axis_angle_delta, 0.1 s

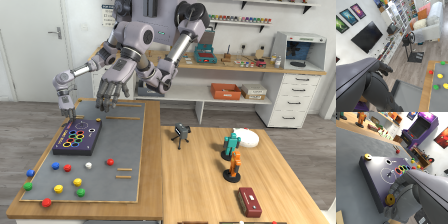R 370 -361 951, 1 -2 -100, 34 94 -1, 30, tips 15 24 124, 22 69 125, 5 69 125, -11 40 66, -27 38 59. L 589 256 1362, 0 0 -100, -100 0 0, 96, tips 15 12 123, 26 -105 124, 5 -106 125, -16 -106 122, -40 -102 103. Base. Camera 1079 793 1723, -73 -48 -48, -58 81 7

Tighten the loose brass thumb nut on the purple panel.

right position: 0.0 0.2 0.1; rotation: 0.03 0.02 1.00 26.0; gripper: 3.0; thumb: 0.0 0.0 0.0; index: 0.0 -0.1 0.0; middle: 0.0 -0.1 0.0; ring: 0.0 0.0 -0.1; little: 0.0 0.0 0.0
left position: 0.0 0.0 0.0; rotation: -0.88 0.07 -0.47 0.1
